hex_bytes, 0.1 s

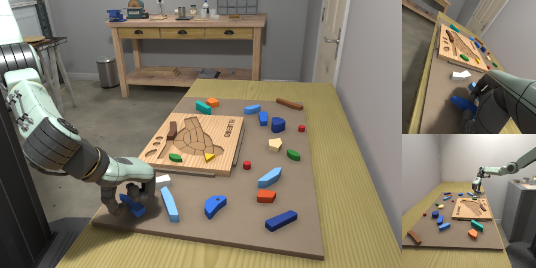R -167 470 549, 3 100 2, 74 -4 68, 7, tips 23 36 128, 24 73 131, 8 53 76, -14 51 68. Base. Camera 509, -2 47 88, 100 4 0

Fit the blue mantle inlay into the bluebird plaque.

8268777B78017FA835FFF800800800800800800800800800800800800800800800
